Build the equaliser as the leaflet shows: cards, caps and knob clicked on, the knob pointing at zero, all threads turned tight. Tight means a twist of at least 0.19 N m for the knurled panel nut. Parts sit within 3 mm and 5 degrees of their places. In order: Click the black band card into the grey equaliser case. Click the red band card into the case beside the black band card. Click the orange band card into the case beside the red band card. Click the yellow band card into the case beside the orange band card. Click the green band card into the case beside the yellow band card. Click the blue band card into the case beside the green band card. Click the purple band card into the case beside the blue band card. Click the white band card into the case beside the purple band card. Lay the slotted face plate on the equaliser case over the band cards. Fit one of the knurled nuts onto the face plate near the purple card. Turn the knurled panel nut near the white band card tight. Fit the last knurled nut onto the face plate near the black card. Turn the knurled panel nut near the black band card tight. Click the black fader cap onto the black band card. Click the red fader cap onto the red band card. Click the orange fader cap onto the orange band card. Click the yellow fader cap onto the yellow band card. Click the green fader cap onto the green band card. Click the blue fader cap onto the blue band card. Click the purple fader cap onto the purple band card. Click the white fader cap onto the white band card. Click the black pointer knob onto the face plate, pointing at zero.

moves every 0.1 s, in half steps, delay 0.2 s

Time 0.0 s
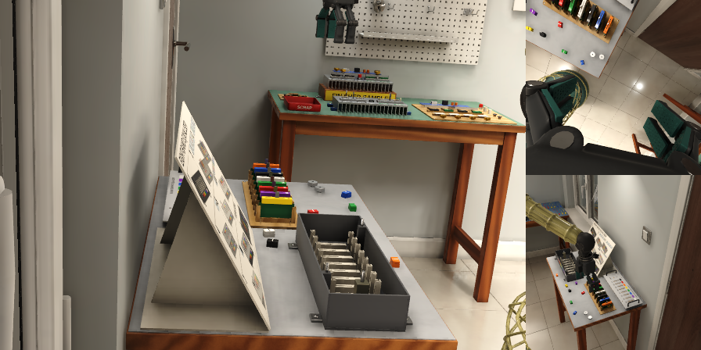C515 R547541711500600500471500596112e633449634

hold
Re508494512
Re519482531
Re527476543
R502498499e524480537
Re514490520
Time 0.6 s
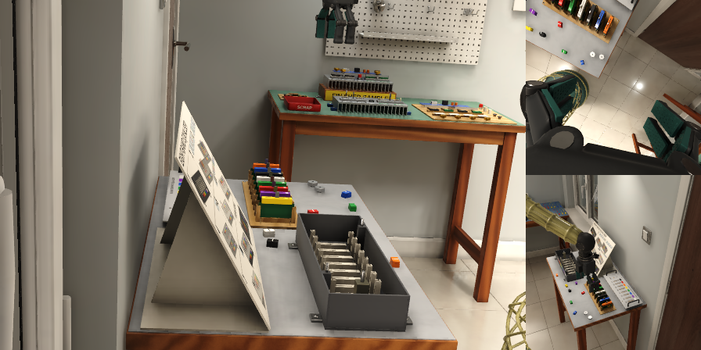C515 R547541711500600500471500596112e635447637

hold
hold
hold
hold
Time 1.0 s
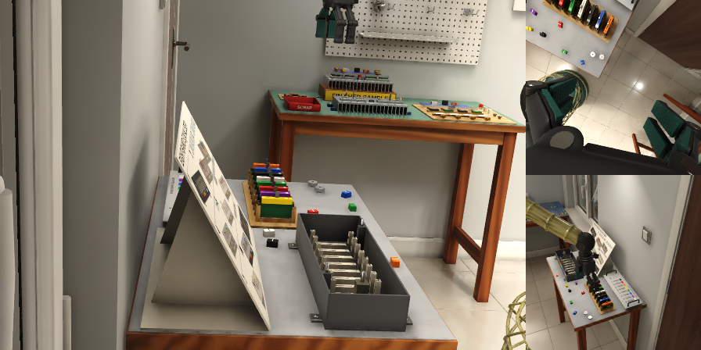C515 R548541710500600500471500596112e638445642

B500500504
B499500513
B498500525
R500498496 B497500537
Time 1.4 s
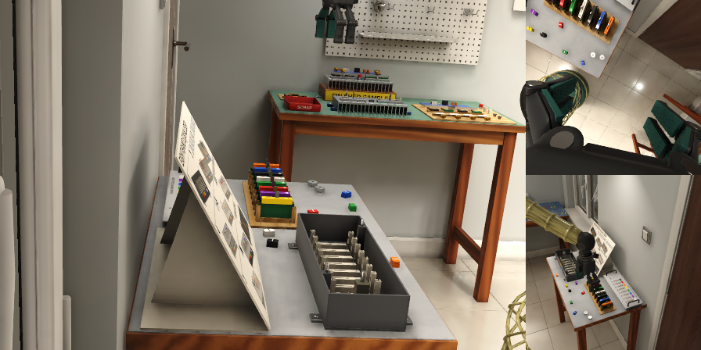C515 R547541709500600500470500596112e638445642

B497500548
R498500496 B496500557
R498500496 B495500565
B495500570
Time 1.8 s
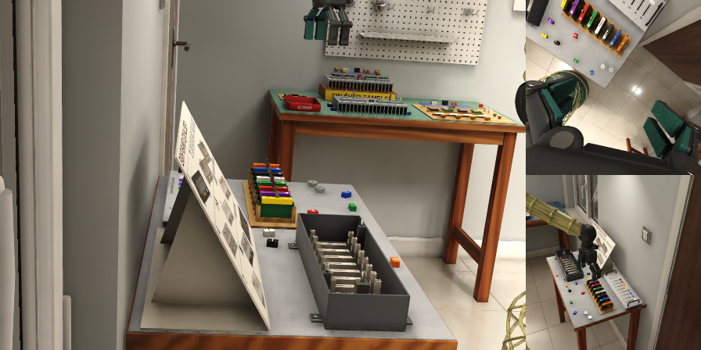C515 R539541688500600500459500591112e638445635

B495500573
B494500576
B494500576
R502498499 B495500574
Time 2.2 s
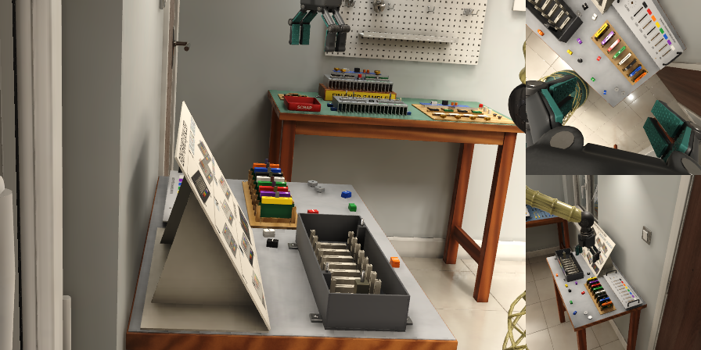C515 R532541650500600500440500580112e640445620

B495500570
B495500565
B496500558
R501500502 B497500548
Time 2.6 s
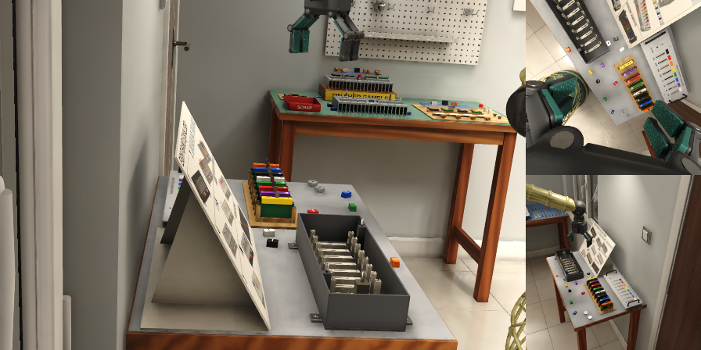C515 R533541611500600500424500565112e646445605

B497500537
R500500504 B498500527
B499500515
R499500503
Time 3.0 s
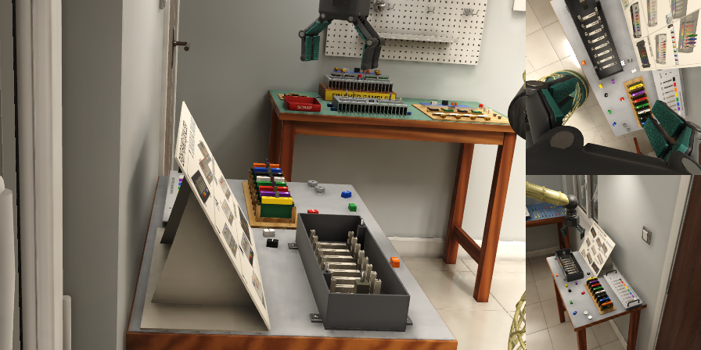C515 R538541587500600500416500554112e651445596

R499500503
hold
hold
hold
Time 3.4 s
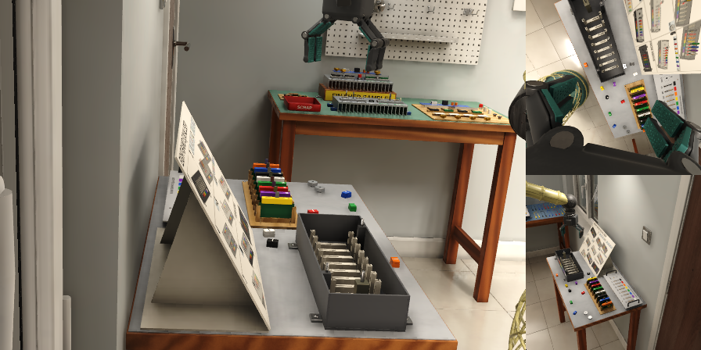C515 R539541585500600500415500552112e652445595

hold
hold
R500492500e500492500
R502478499e500478500
R502462499e500464500
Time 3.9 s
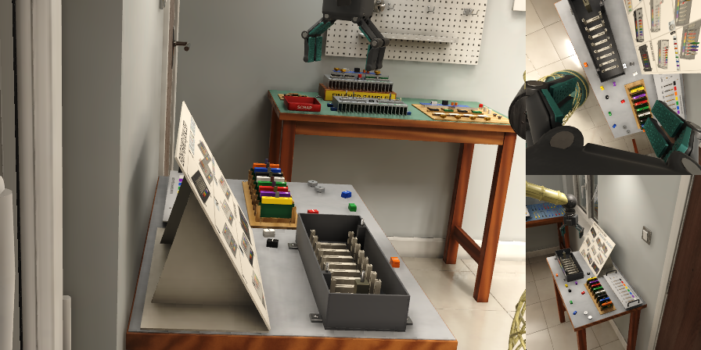C515 R539541585500600500415500552112e652445595

R503452501e501458502
R500446500e504456503
R500454500e501458502
R500460500e500460500
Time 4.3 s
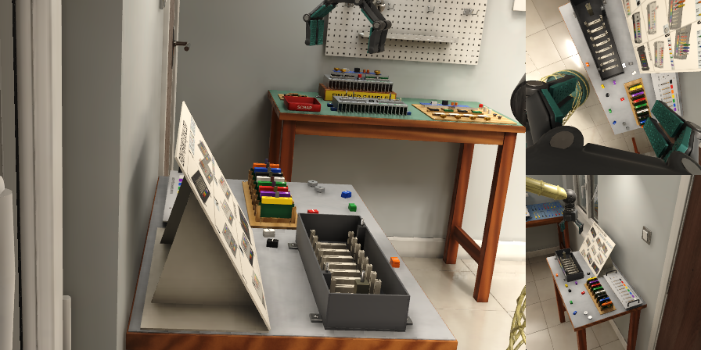C515 R539532585500600500415500552112e652438595

R502460499e500460500
R502460499e500460500
R503460501e500460500
R500464500e499460498
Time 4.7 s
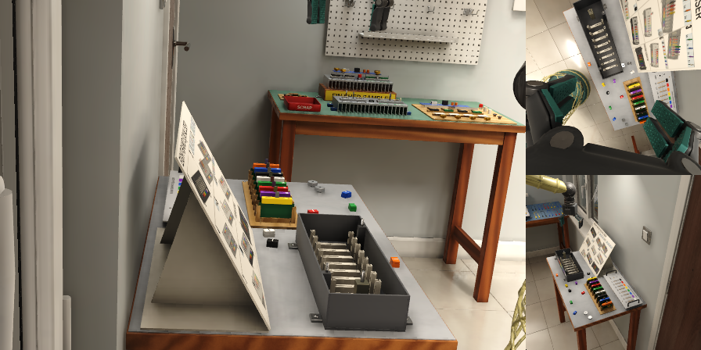C515 R539522585500600500415500552112e653429595

R500476500e496464495
hold
R500498500
hold
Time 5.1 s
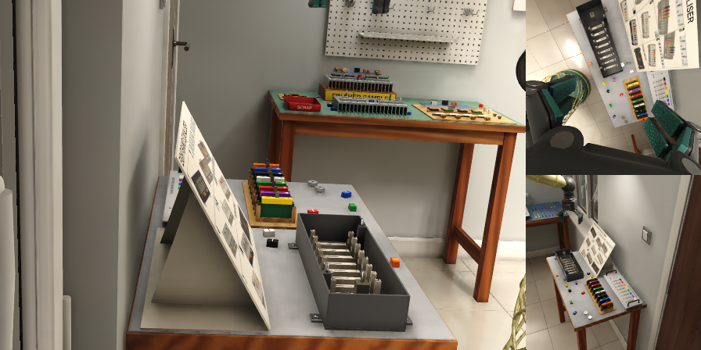C515 R539516585500600500415500552112e652420595

hold
hold
R496518515500506500460
R489540534500512500460
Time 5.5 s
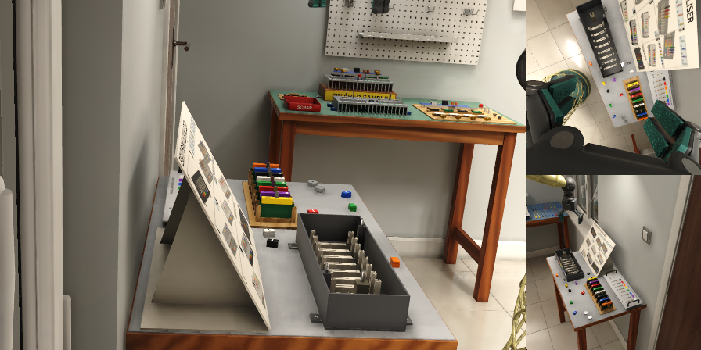C515 R539516585500600500415500552112e652420595

R481564553500518500460
R476580567500524500460e446508494
R473588575500528500460e435512493
R472590577501528502469e428514496
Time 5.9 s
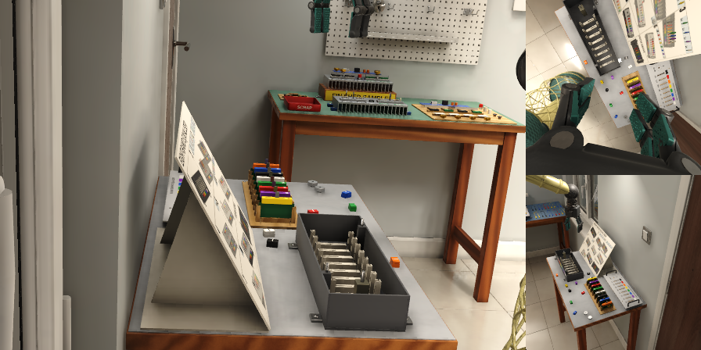C515 R536526594500600499421501561065e647420595

R473592579501528502500e423516501
R475590578501528502500
R475590578503528501500
R475592578502528499500
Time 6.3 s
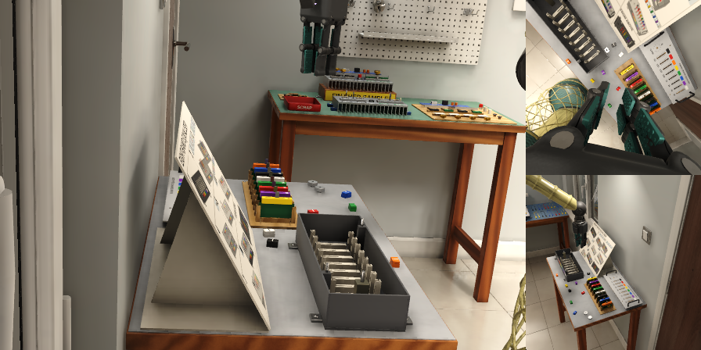C515 R529547611500600499436501577025e631423595

R474592576500528500500e405530518
R473592579501528502500e404536521
R473590579501528502500e403538528
R472590577501528502500
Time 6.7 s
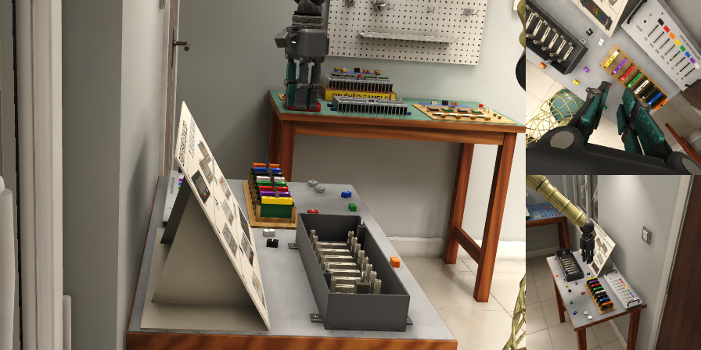C515 R523567628501600499454501589025e610428599

R472592577501528502500
R472592577501528502500
R473588575501528502500
R477580568501526502500e422556541
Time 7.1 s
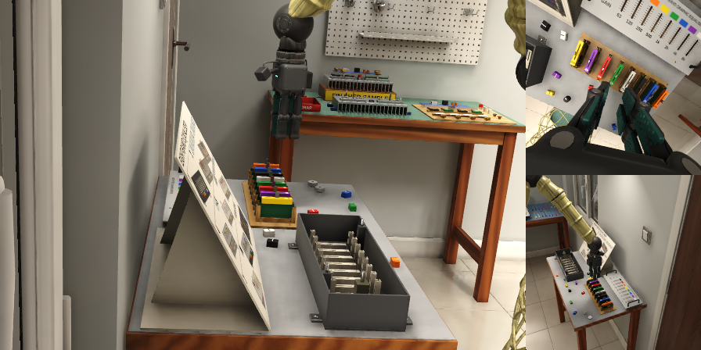C515 R517588646500600499474501597025e588438607

R483562552501520502500e441546530
R488542535501512502500e461530525
R495518518501506502500e481514516
Re495504504
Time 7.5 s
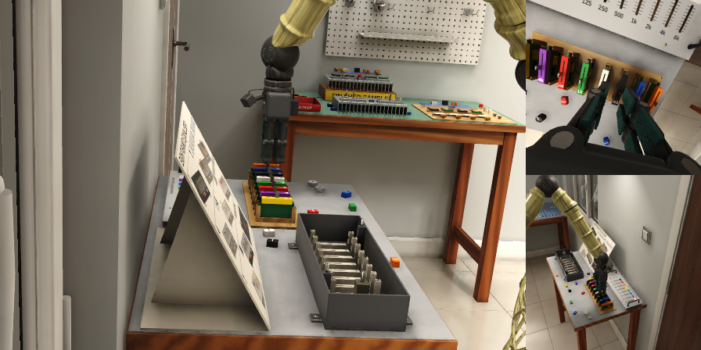C515 R512604659500600499491501600025e571449617

hold
hold
hold
R500500500
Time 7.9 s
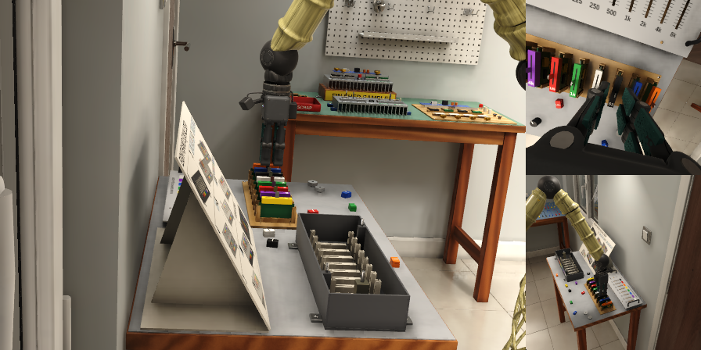C515 R512605660500600500492500600025e568451618

hold
R501498497
hold
hold
hold
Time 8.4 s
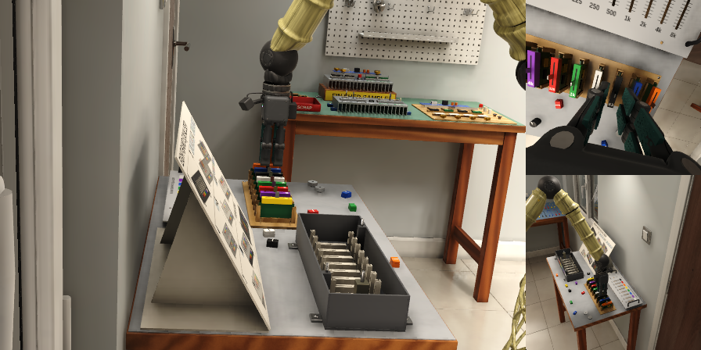C515 R511605660500600500492500600025e568451618

R499518503
R497540504
R497546504
R498538501
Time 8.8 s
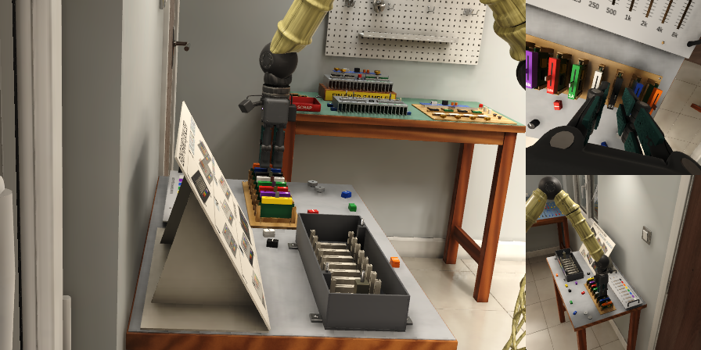C515 R511608661500600500492500600025e567452619

R502520499
hold
hold
hold
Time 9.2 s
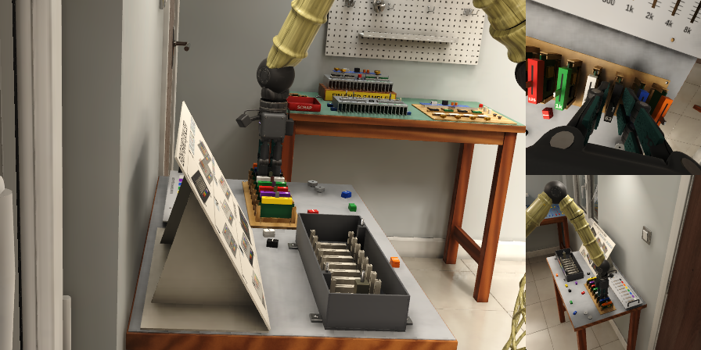C515 R511615661500600500492500600025e562456623

R500500500500500500475
hold
hold
hold
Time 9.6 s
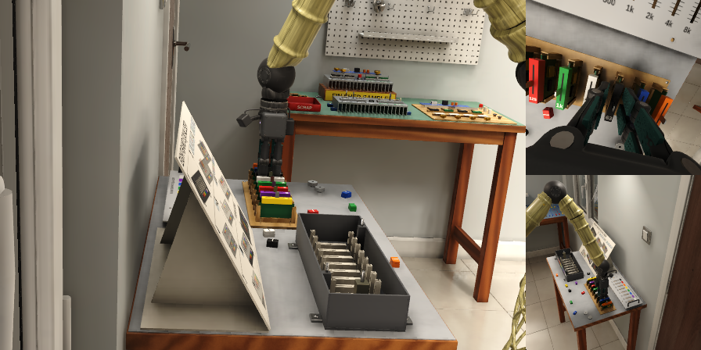C515 R511615661500600500492500600020e562456623

hold
hold
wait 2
R502472499
R502442499
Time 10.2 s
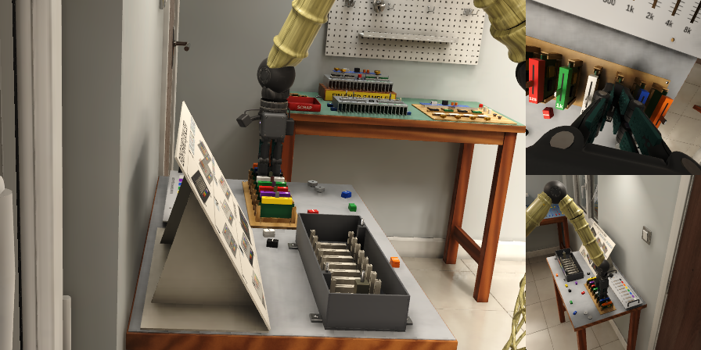C515 R511615661500600500492500600011e562456623

R503412496
R506402489e558456450
R513422463e553470440
R519458432e545482437
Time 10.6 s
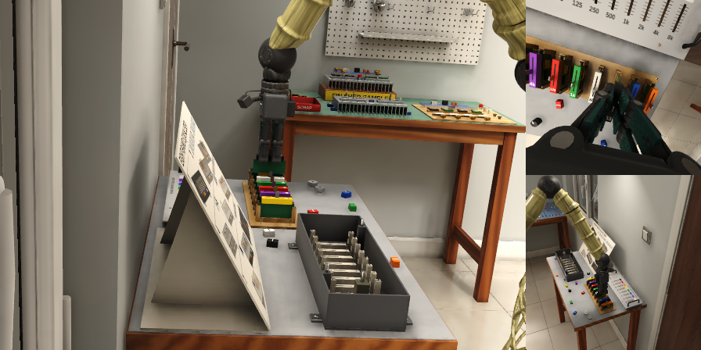C515 R511601660499600500492500600011e569450619

R521486404e543492427
R527500383e545496421
R533502372
R532502370
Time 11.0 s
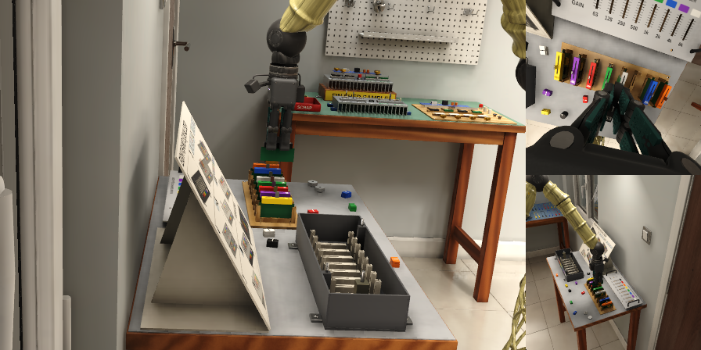C515 R515593644500600500492500600011e580445605

R533504374
R531504373e557510420
R531502373
R532502370
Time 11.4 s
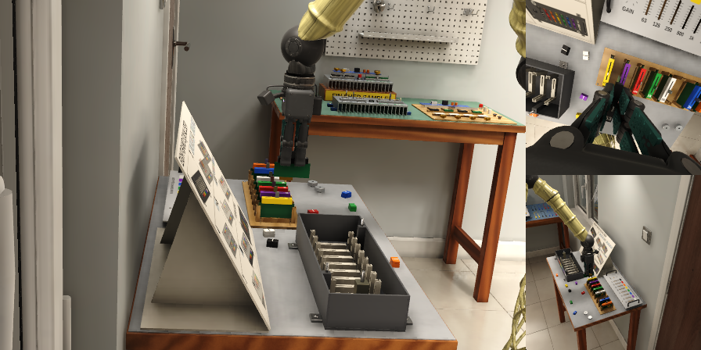C515 R522594616500600501492499600011e592445587

R531502373
R530504375e562522431
R529504374
R532504370
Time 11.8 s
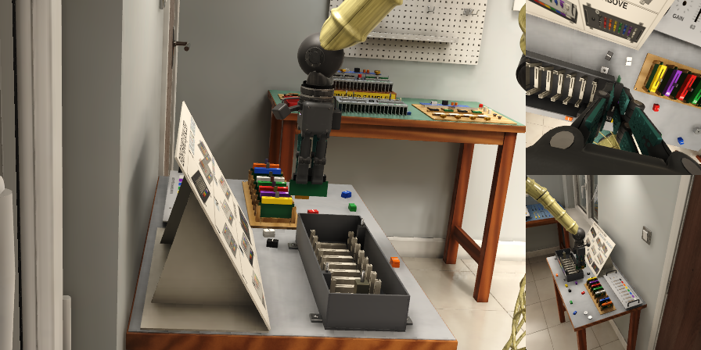C515 R529595587500600501492499600011e606448569

R530502371
R530502375e561530442
R531504373e547518463
R531504373e523502492
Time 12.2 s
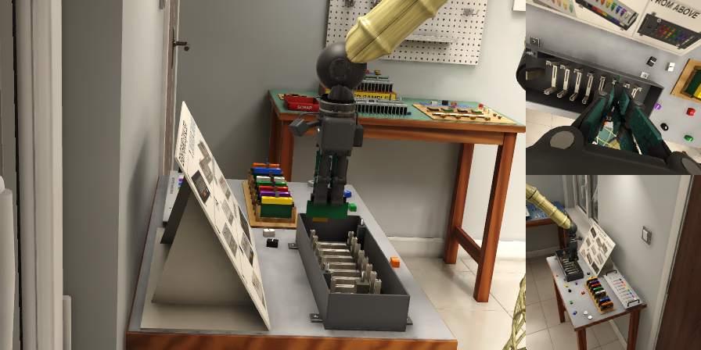C515 R536597559500600501492499600011e620454555

R528502381e511498499
R523502394e501498502
R515510424e493504499
R509516458e493510494
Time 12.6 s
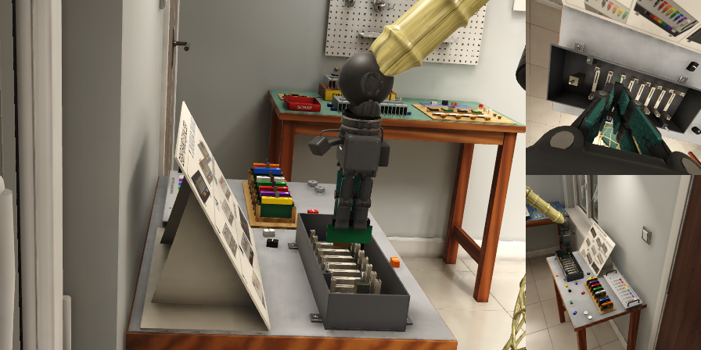C515 R543598533500600501492499600011e629457549

R503512483
hold
hold
hold
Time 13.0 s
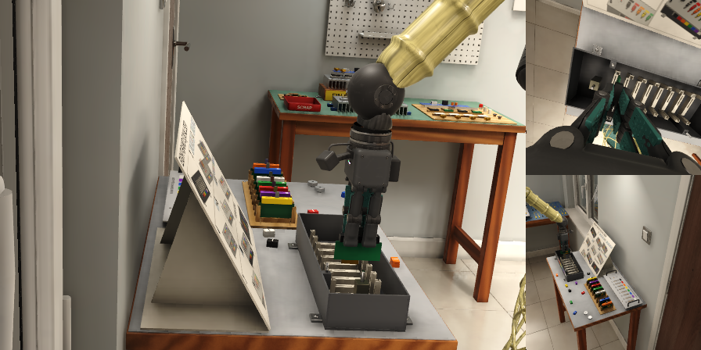C515 R545601524500600500492500600011e628459548

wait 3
R501500502
hold
R501498502
hold
hold
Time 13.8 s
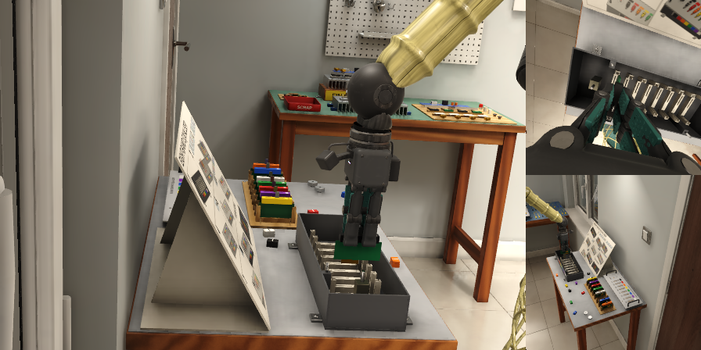C515 R545600524500600500492500600011e628459548

hold
R504524498
R505546497
R504554498
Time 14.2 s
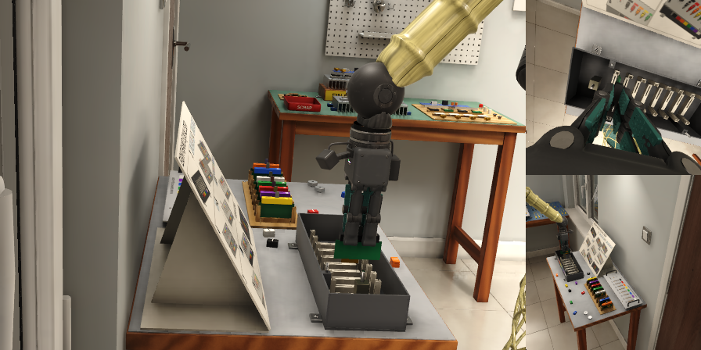C515 R545601524500600500492500600011e628459548

R502550499
R501542502
R501538502
R501534502
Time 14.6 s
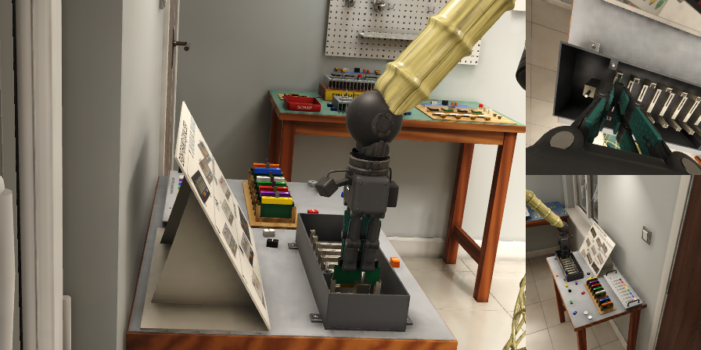C515 R546612524500600500492500600011e623464546

R503530501e492520488
R503530501
hold
hold
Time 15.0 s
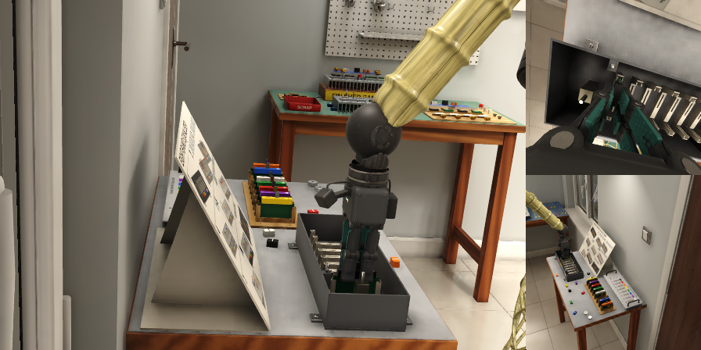C515 R545616524500600500492500600011e620467545

R503516501
R503506501
R503500501
R503494501
R503492501
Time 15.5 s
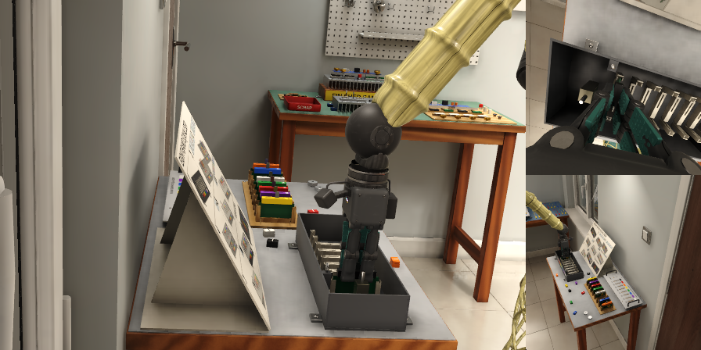C515 R545616524500600500492500600011e621467544

hold
hold
R503492501500500500510
R503492501500500500509
hold
